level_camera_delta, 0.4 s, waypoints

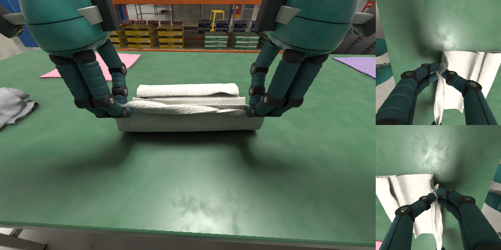R 112 133 188, -5 100 6, 2 6 -100, 2, tips 0 -13 146, 12 5 147, -12 6 147. L -109 133 187, 5 100 6, 1 -6 100, 1, tips 0 12 145, 12 -5 147, -12 -7 146. Base. Head 0 43. Camera 1038, 0 68 73, 100 0 0

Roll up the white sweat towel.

R500464536503500500498t500526486i500481490m500480489 L499464536502500500499t500477488i500519490m500518491
